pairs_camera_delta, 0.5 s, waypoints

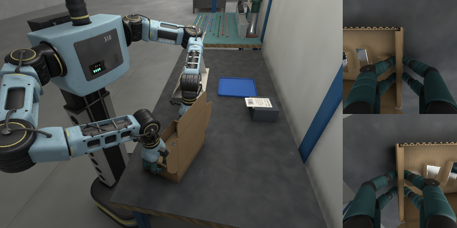R -50 189 708, 11 73 67, 53 -62 58, 5, tips 19 -11 131, 19 10 131, -19 11 131, -19 -10 131. L 74 63 858, 1 83 56, 54 -48 69, 5, tips 19 10 131, 19 -10 131, -19 -10 131, -19 11 131. Base. Camera 1435, -6 -79 -62

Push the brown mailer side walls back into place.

R: position x=+0 y=+1 z=-1 rotation rx=+0.0 ry=+0.0 rz=+0.0 grip=-5 thumb thumb_x=+0 thumb_y=+8 thumb_z=-3 index index_x=+0 index_y=-14 index_z=-6 middle middle_x=+0 middle_y=-12 middle_z=-5 ring ring_x=+0 ring_y=+13 ring_z=-6 | L: position x=-1 y=+1 z=-1 grip=-5 thumb thumb_x=+0 thumb_y=-8 thumb_z=-3 index index_x=+0 index_y=+13 index_z=-6 middle middle_x=+0 middle_y=+11 middle_z=-5 ring ring_x=+0 ring_y=-13 ring_z=-6 | base forward=+2 left=-125 turn_left=+8.4
